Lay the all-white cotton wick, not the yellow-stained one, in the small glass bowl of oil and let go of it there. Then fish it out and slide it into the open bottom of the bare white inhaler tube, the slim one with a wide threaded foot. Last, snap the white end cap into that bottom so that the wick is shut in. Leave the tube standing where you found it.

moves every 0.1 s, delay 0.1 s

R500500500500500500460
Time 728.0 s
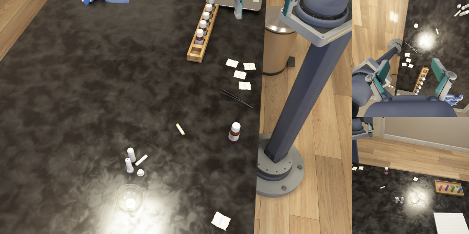C553 R545604401502599483400501496096e603512441

R496502498500499500460
R490505494500498501460
R482509489499493503500
R474514484498485506500
R469518482498477509460
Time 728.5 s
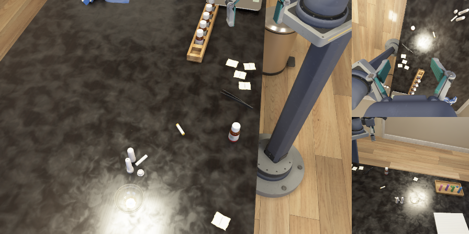C553 R537608397499598482401496484088e594511436

R466520481497470512460
R466522481497467513460
R466523481499466514460
R467524481500466516460
R468525482500467516463
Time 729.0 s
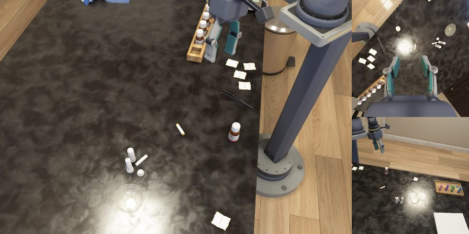C553 R521619387490597477427477435048e578514427

R468526482500467516500
R468527482501467517500
R469528483503467517500
R470528483504467517500
R470529483504468518500
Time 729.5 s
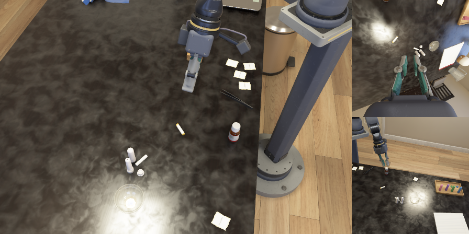C553 R502636377478593470495468405016e553525421

R471530483504469519500
R473531483505469519500
R474532484506469519500
R475534485507470519500
R476536485507473518500
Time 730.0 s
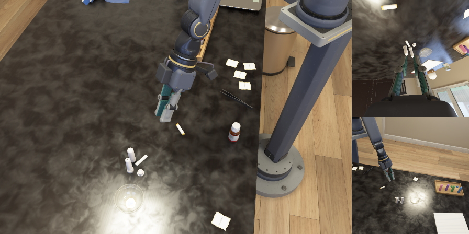C553 R487654368466586463557487419016e534542418

R479537485505480514500
R483536488503490507500
R488529492501496503500
R493520494
R497511497
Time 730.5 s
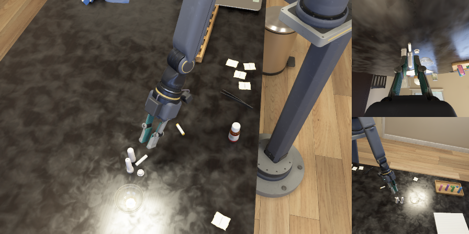C553 R478671362463584460573499432016e525559412

R499504499
hold
hold
R500501500
R498506499
R495512497
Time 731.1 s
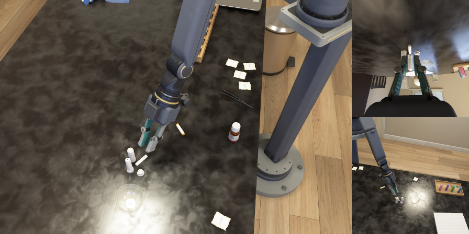C553 R478673361463584460573500431016e525561411

R495517496501501500500
R496518496
R497515496
R497511497
R499506499
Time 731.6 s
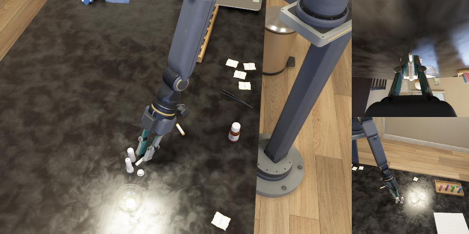C553 R476682359463584461572500431016e523569408

R500502500
hold
R500500500499500500491
hold
R500500500500500500500
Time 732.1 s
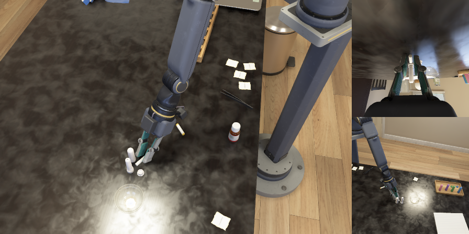C553 R476682359462584460572500431016e522570409

hold
hold
hold
R500500500500500500497
hold
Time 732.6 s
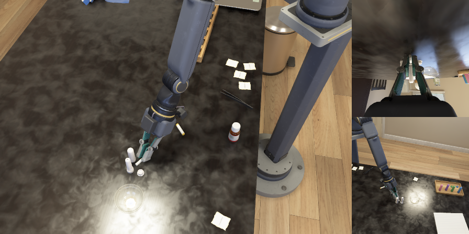C553 R476682359462584461572500431006e523570408

hold
hold
R501492502
R503483503
R505471503
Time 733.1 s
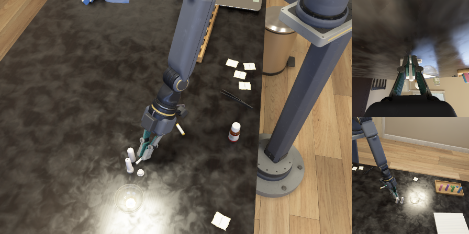C553 R476680360462584460572500431005e523568409

R506462501501501499500
R504457492503502497500
R500458480505502495500
R495468467506502494500
R491480457506503493500
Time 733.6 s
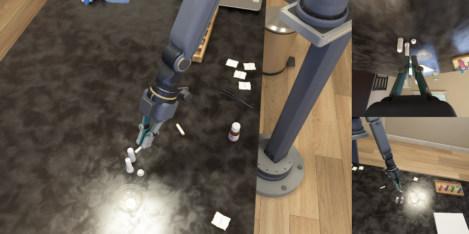C553 R477658352467588467570500429005e534551403

R489496453506504494500
R487508454505503495500
R489521461504503495500
R492528471504502496500
R495526483
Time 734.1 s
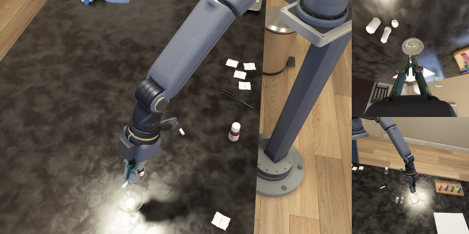C553 R471663330476594478566499425005e535574385

R497519494
R499511498
hold
R500500500500501500500
hold
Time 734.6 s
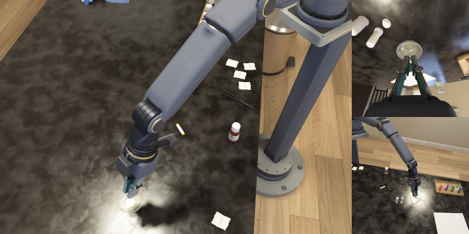C553 R471669328475594478566500425005e534580384

hold
R499507501
R500514502
R501518502
R501519501
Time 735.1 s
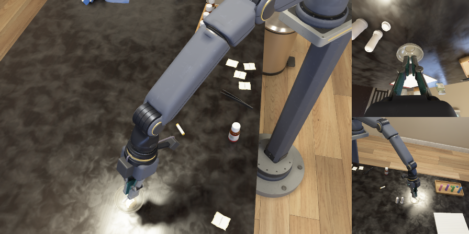C553 R470672328475594478565500424005e534583384

R500515500
R500511500500499500506
R500506500
hold
hold
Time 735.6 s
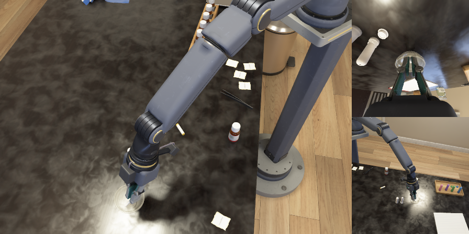C553 R471679329476595478566500425005e534588384

hold
hold
hold
hold
hold
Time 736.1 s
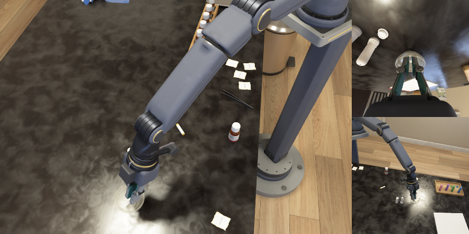C553 R471679329476595478566500425012e534588384

hold
hold
hold
hold
hold
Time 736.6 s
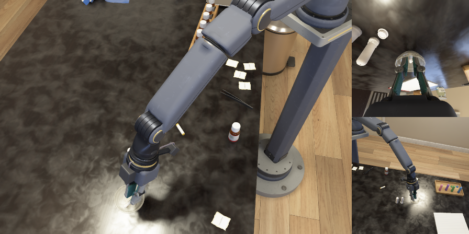C553 R471679329476595478566500425012e534588384

hold
hold
hold
hold
hold
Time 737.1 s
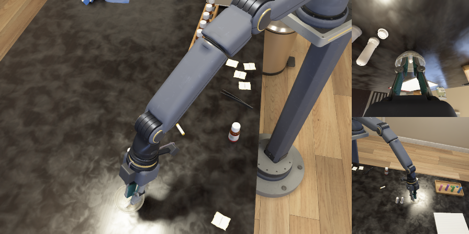C553 R471679329476595478566500425012e534588384

hold
hold
hold
hold
hold
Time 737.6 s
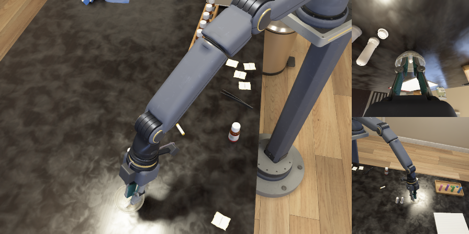C553 R471679329476595478566500425012e534588384

hold
hold
hold
hold
hold
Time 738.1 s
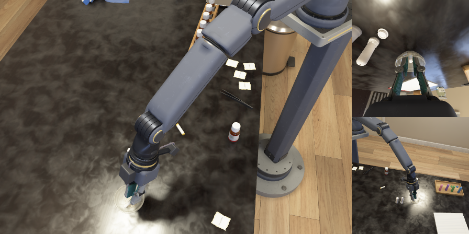C553 R471679329476595478566500425012e534588384

hold
R500494501
R500487501
R499482499
R497481497501499499500
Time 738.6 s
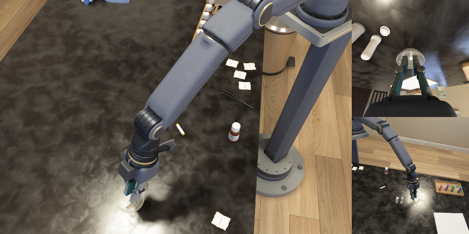C553 R470674329475594478566500425012e534584384

R496491496
R496503497501500499500
R498507499
hold
hold
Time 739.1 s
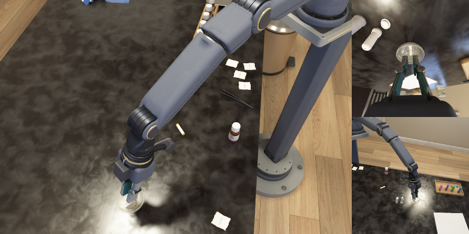C553 R469673327477595479566500425012e534588384

hold
R500502499499500502500
R500505499497499504500
R500507500494499506500
R499508501493500508500
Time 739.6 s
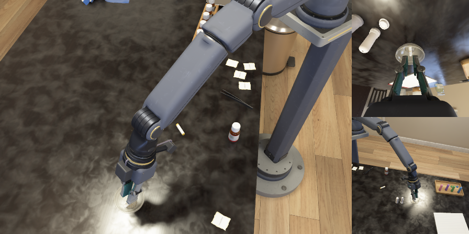C553 R469675327472593475567500426012e534585384

R500509501494500507500
R500509500495500505500
R500510500497500503500
R500510500
R500506500
